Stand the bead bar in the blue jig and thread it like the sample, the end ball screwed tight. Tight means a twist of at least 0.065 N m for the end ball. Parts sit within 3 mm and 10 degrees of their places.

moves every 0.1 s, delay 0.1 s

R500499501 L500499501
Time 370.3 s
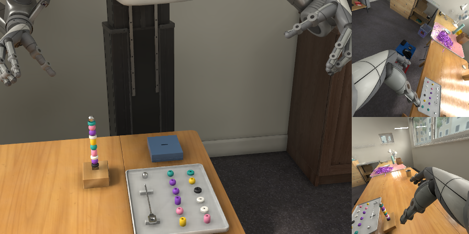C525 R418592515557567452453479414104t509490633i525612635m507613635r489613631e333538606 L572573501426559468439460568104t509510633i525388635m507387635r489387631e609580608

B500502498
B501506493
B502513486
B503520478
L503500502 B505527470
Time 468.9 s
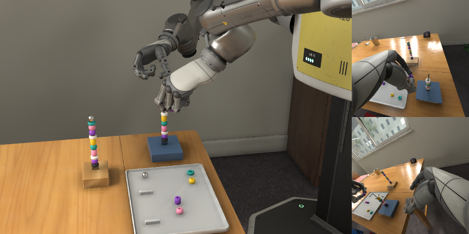C525 R484618576516553417402500481015t516529622i518573623m507547580r489544571e536574700 L497614519475592529577500564002t518463622i519436624m507452568r489454560e572530455

L500488517500496500500
L500494508
hold
L501499500
hold
L501499500
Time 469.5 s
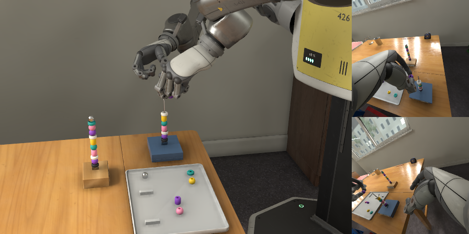C525 R484618576516553417402500481015t516529622i518573623m507547580r489544571e536574700 L497611524475592528575500566002t518463622i519436624m507452568r489454560e570528460

L498499503
L494499507e493499510
L492499509
L493500508
L496501505
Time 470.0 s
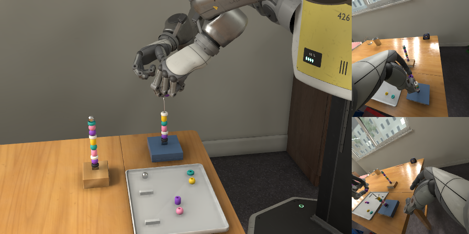C525 R484618576516553417402500481015t516529622i518573623m507547580r489544571e536574700 L494611527475592528575500566002t518463622i519436624m507452568r489454560e568527463

L498502502
L500502501
L501503500
L502503500
L502505500
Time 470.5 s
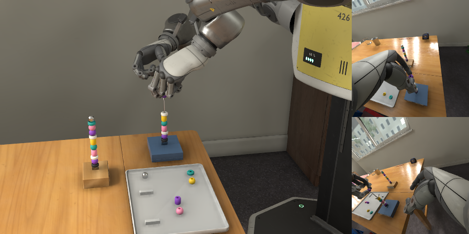C525 R484618576516553417402500481015t516529622i518573623m507547580r489544571e536574700 L493612528475592529575500566002t518463622i519436624m507452568r489454560e566529464

L501511500
L501517500
L501518499
L502515499
L502508500
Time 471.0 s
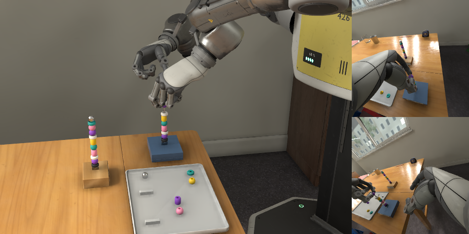C525 R484618576516553417402500481015t516529622i518573623m507547580r489544571e536574700 L493619528475592528575500566002t518463622i519436624m507452568r489454560e564533464

hold
hold
hold
Lt500497499i500503499
Lt500500501i500501500
Lt500501500i500499500
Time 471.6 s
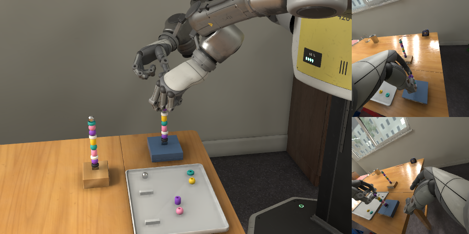C525 R484618576516553417402500481015t516529622i518573623m507547580r489544571e536574700 L493621528475592528575500566003t517463622i519436624m507452568r489454560e563534465

hold
Lt500501499i500499499
Li500499500
Lt499505500i499495500
Lt499504500
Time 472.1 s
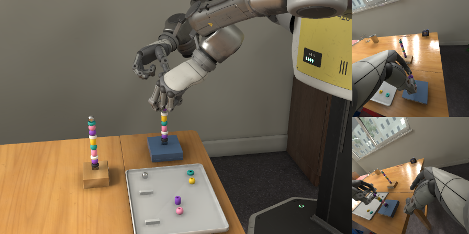C525 R484618576516553417402500481015t516529622i518573623m507547580r489544571e536574700 L493621528475592528575500566005t517465622i519435624m507452568r489454560e563534465

Lm500501504r500501503
Lm500501506r500501506
L506499494m500500506r500502508
L515500483m500500507r500501506
L521503469501497501500m500500506r500501505
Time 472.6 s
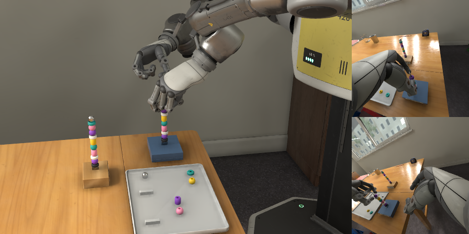C525 R484618576516553417402500481015t516529622i518573623m507547580r489544571e536574700 L493621527475592528575500566011t517469622i518430624m507453573r489456566e564534464

L520508457502494503500m500500505
L516514451503491504500r500500502
L512518449503490504500e522515469
L510518449504489505500e523516471
L510518448504489505500
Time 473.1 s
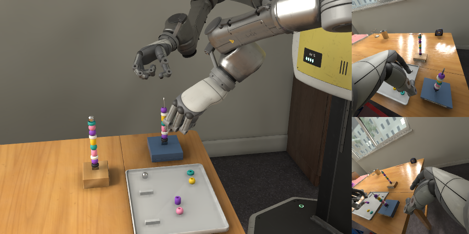C525 R484618576516553417402500481015t516529622i518573623m507547580r489544571e536574700 L501626506467590529567501574011t517469622i518430624m507453580r489457571e575538448

L510518448503488505500
L510519448503488505500
L509519449503488506500
L509519449503489506500e526519478
L509517452503489505500e525516481
